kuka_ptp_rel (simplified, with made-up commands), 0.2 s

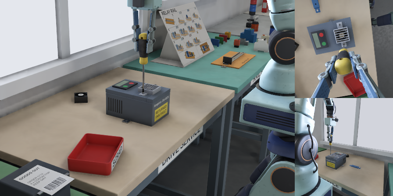R joints -17 12 11 98 -3 70 114, 430 204 273, 0 0 -100, -100 -9 0, 31. Torso joints 380. Base. Camera -253 1296 593, 48 -80 -36, -85 -53 3

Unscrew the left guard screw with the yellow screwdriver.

PTP_REL {A1 -0.04, A2 0.27, A3 0.01, A4 -0.06, A5 -0.06, A6 -0.15, A7 0.06}
GRIP(22.3)
